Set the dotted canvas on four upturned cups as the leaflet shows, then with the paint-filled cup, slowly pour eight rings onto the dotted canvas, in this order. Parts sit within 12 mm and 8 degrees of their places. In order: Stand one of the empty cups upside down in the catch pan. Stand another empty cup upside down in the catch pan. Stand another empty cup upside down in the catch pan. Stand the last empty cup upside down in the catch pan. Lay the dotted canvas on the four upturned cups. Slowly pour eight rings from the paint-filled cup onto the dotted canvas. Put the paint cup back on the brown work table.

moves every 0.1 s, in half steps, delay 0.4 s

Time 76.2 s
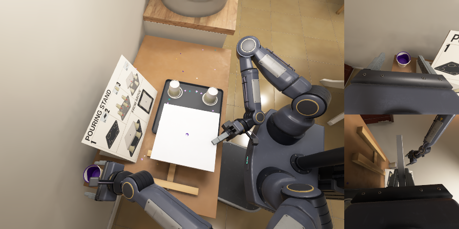C565 R543663296414501449499400500017e590633398 L428655260419557512514500599092e537594211

R512524606 L493556508
R514538588 L493556508
R515546565 L495556509
R514538539501502503500 L496542505
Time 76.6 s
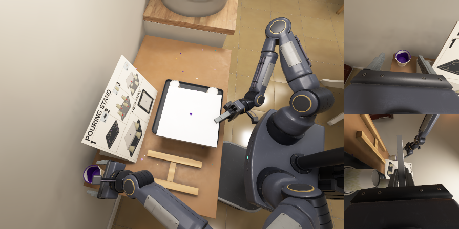C565 R547663320414501449499400500017e624622412 L427662262419557512514500599092e534597212

R510522520 L497528501
R506510508 L500512500
hold
hold
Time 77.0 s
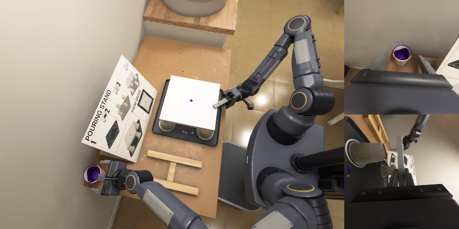C565 R550671339414501449499400500017e642622413 L426674264419557512514500599092e529605214

hold
hold
hold
R501496498 L501500498
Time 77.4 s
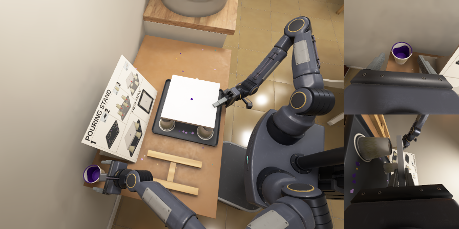C565 R551675342414501450499400500017e644624414 L425678264419557512514500599092e528607215

R499496497 L501500496
hold
R501496498501500504500
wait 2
R503506499 L495506502500502500500
R504514499 L486518504
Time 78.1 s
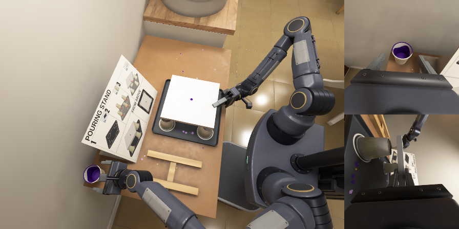C565 R550674342414501450499400500017e643624414 L425678264419557512514500599092e528607214

R504522499 L470538506
R504524499 L457550508
R503520499 L450556510
R503512499 L454548509
